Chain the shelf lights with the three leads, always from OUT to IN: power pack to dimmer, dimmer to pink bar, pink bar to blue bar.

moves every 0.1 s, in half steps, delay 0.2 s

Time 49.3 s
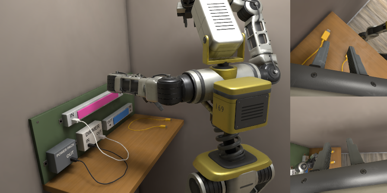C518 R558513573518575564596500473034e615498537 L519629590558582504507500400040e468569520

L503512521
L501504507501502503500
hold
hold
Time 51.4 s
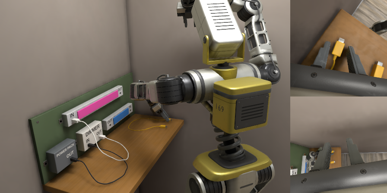C518 R558513573518575564596500473034e615498537 L529650599557582498496500400029e490583532

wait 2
L500474500500494500500
L498444499500486500500e453458487
L490418497500472500500e429438473
L486408493500458500500e418430458
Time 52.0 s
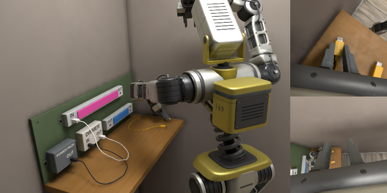C518 R558513573518575564596500473034e615498537 L529646599557582500499500400018e485579530

L479414489501448498500e420434450
Re498500499 L475430487499444497500e434434449
L475446487499442497500
L473454486498442499500
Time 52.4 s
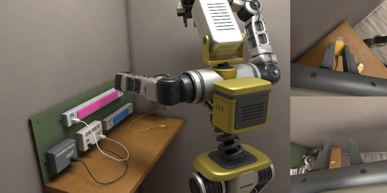C518 R558513573518575564596500473034e615498537 L526630598555582516527501404018e471568523

L471460485498442499500
L471464485498442499500
L471468485498442499500
L469472486500440500500e503436477
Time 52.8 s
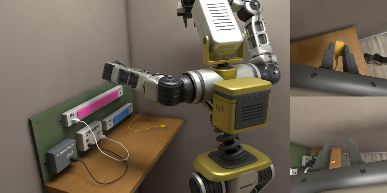C518 R558513573518575564596500473034e615498537 L519618594542582540569500427018e462549511

L467474485500440500500e499460479
L467474485498440499500e492482480
L464474486498440499500e492494485
L463474485500440500500
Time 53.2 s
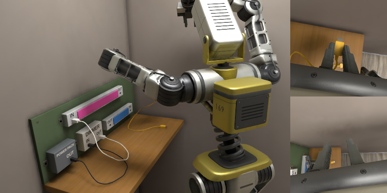C518 R558513573518575564596500473034e615498537 L512612591521582554593500463018e462539506

L461476485500440500500
L459478484500440500500
L456482480500440500500
L454482481500440500500e512482504
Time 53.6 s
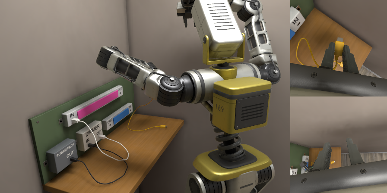C518 R558513573518575564596500473034e615498537 L504607588496582558600500507018e462537504

L451486477500440500500e513480505
L445490476500440500500e512484504
L440492476500442500500e508490502
L435492478500442500500e505494503
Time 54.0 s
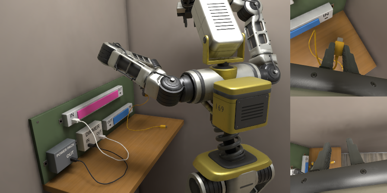C518 R558513573518575564596500473034e615498537 L493603583471581551587500550018e464533505

L430490483499442502500e504496505
L429488489499446502500e506496505
L436488501500458500500
L450486510500472500500
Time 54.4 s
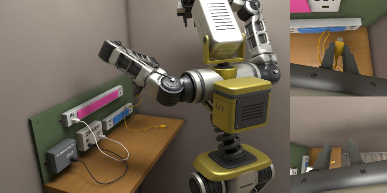C518 R558513573518575564596500473034e615498537 L479601579452581534558500582018e465532505

L473492509
hold
L500500500500500500500
hold
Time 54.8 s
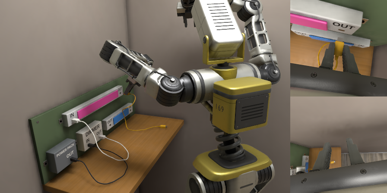C518 R558513573518575564596500473034e615498537 L470599580447581525543500590018e465532506

L497500501
L492500503
L486502506
L483502507
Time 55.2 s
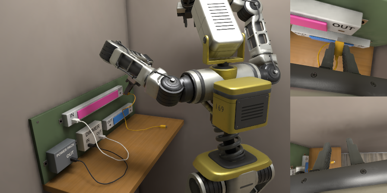C518 R558513573518575564596500473034e615498537 L469599580447581525543500590018e465532506

L486500506
L487500507
L487500507
L486500506
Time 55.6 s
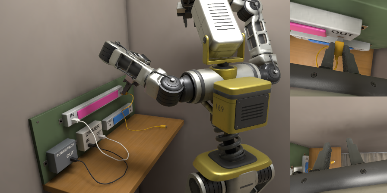C518 R558513573518575564596500473034e615498537 L466599582447581525543500590018e465533506

L480500508
L477500511502498501500
L477500511
hold
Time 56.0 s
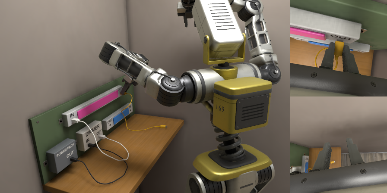C518 R558513573518575564596500473034e615498537 L465599582448582524543500590018e464534506

L482500509503500504500
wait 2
L488500505
L495500502
L497500501502500501500
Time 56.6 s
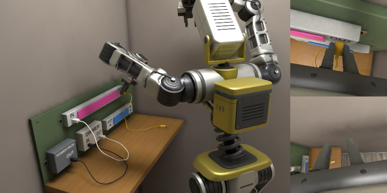C518 R558513573518575564596500473034e615498537 L464599582448582524542500591018e464534506

L500500500
hold
L501500498
hold
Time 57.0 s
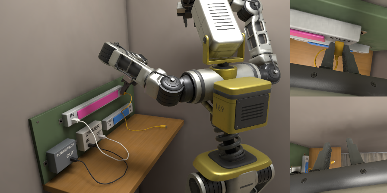C518 R558513573518575564596500473034e615498537 L464599582448582524542500591018e464534506

hold
L501500498500500500516
hold
L500500500
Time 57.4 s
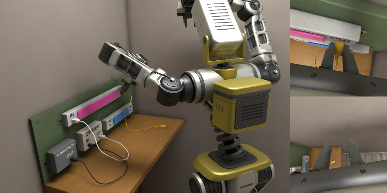C518 R558513573518575564596500473034e615498537 L464599582448582525542500591033e464534506

hold
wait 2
L512482495500506500500
L526462489500514500500
L552446477500526500500
